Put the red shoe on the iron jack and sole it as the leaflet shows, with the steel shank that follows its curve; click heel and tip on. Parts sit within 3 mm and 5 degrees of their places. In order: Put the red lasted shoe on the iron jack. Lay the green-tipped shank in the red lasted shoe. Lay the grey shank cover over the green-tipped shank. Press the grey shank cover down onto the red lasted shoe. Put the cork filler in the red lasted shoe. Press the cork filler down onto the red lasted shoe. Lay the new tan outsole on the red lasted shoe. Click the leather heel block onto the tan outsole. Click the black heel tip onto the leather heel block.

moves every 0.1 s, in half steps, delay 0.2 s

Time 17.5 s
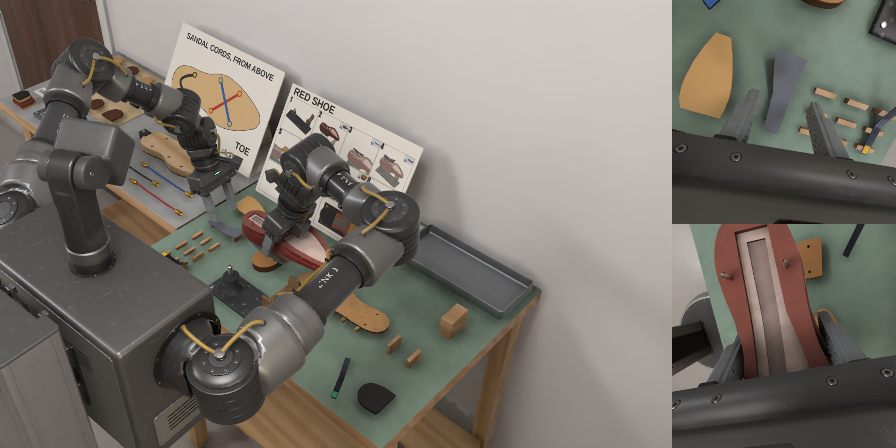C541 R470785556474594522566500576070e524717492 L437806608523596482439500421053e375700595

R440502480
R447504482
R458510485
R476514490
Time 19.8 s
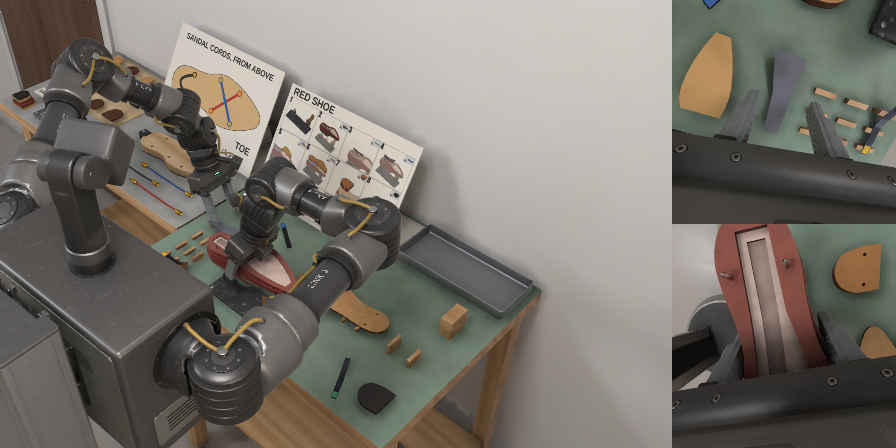C541 R453797551474594522565500576070e518726497 L437806608523596482439500421053e375700595

R499510498
R501502498
R501498498
hold
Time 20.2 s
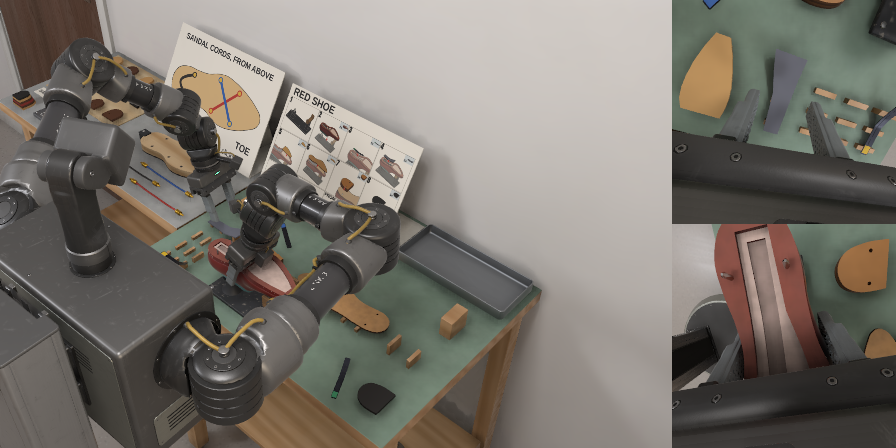C541 R453801551474594522565500576070e518729498 L437806608523596482439500421053e375700595

hold
R499502498500500500518
hold
hold
hold
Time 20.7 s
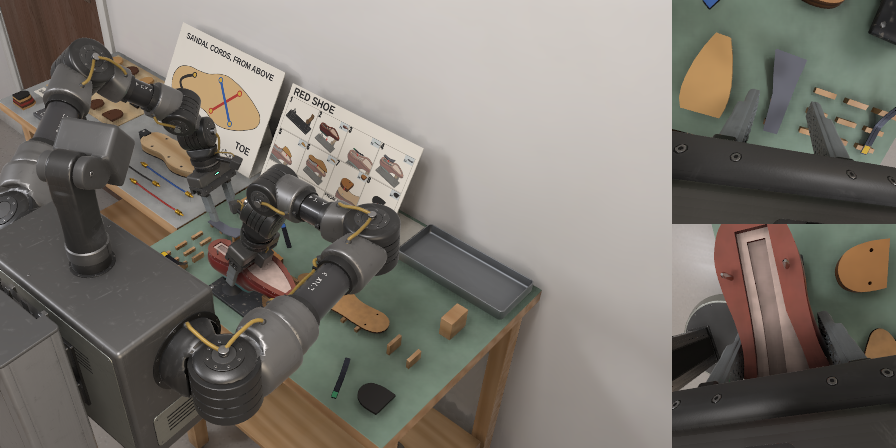C541 R453801551474594522565500576071e518729497 L437806608523596482439500421053e375700595

hold
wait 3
R503488497
R509474493
R516448489e517456487
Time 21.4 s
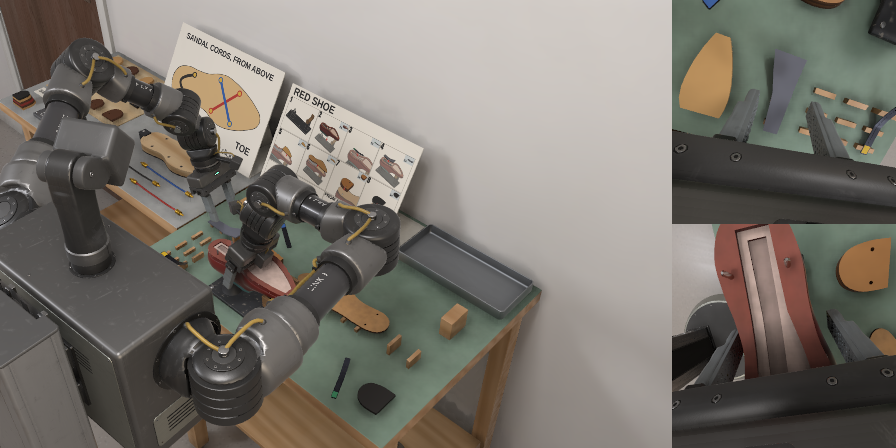C541 R453801550474594522565500576088e518728497 L437806607523596482439500421053e375700595

R522426481498502501500e520438482
R532408472494508500500e521408473
R543406463488516501500e526402461
R560426450479530500500e528406452
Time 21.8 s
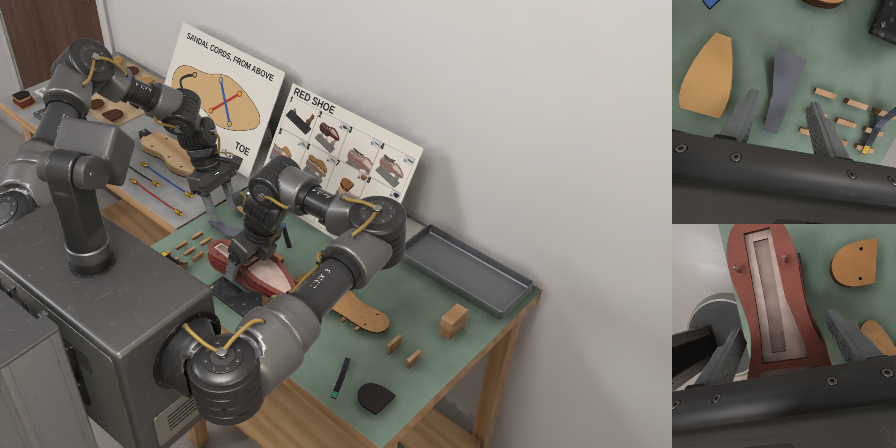C541 R457790548474594522566501575088e522717494 L437806608523596482439500421053e375700595

R574452439471542500500e531428449
R585484432465550500500e531444449
R589506431464552498500e531464454
R588518429463554494500e525468457
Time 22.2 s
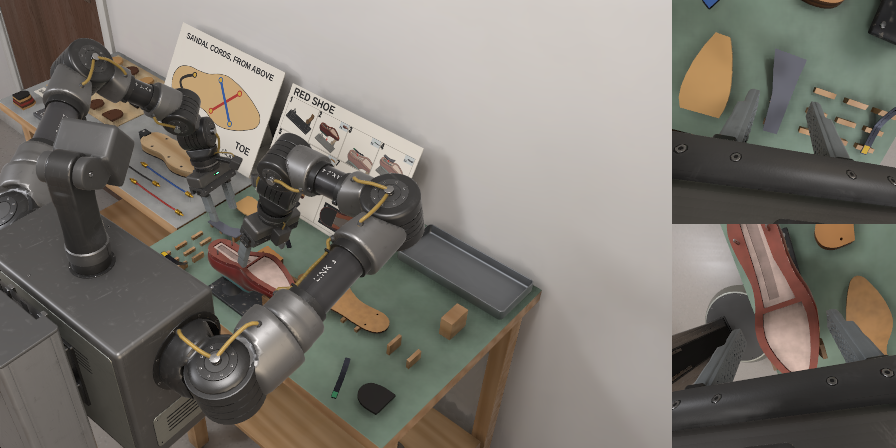C541 R469777538478597513581511558088e528702484 L437806607523596482439500421053e375700595

R588522429464554491500e523476462
R586524430466554491500e519474463
R586528430468554488500e516480468
R583542433471552485500e512488476
